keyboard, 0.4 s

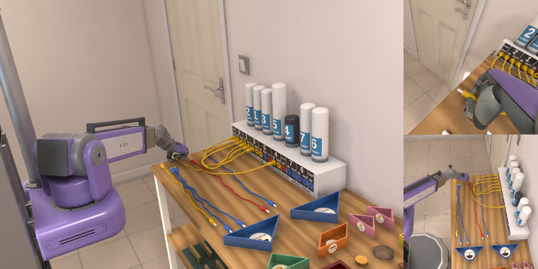R -196 765 1574, -17 96 22, 79 0 61, 0, tips 18 36 105, 19 57 103, 7 32 72, -8 28 66, -17 31 57. Base. Camera 767, -4 38 92, 99 11 0

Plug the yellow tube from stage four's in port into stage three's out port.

> d15 r39 s6 e6 j1 thumb -2 -11 10 index -3 10 12 middle 0 0 -3 ring 0 0 -2 little 0 0 -2
